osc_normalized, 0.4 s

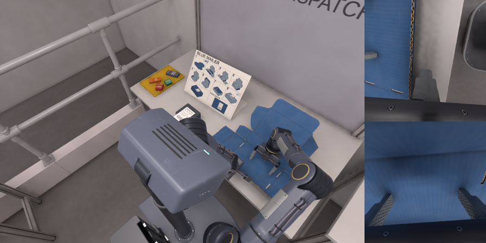R 485 -29 817, -33 0 -94, 0 -100 0, 110. L 340 36 852, 31 0 -95, -95 1 -31, 0. Base. Camera -48 -148 1831, 33 50 -80, 76 -65 -9

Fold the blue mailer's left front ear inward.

[0.001, 0.001, -0.001, 0.000, 0.000, 0.000, -1.00, -0.035, 0.356, 0.008, -0.195, 0.181, 0.482, 0.99, 0.000, 0.000, 0.000]
